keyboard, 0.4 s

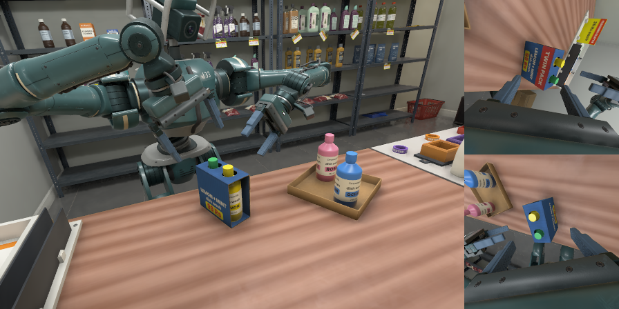R -84 176 489, 29 93 24, -72 37 -59, 110. L 45 235 600, -61 61 -51, -47 -79 -39, 80. Base. Camera 393, -3 41 91, 100 6 0

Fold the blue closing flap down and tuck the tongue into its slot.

esc
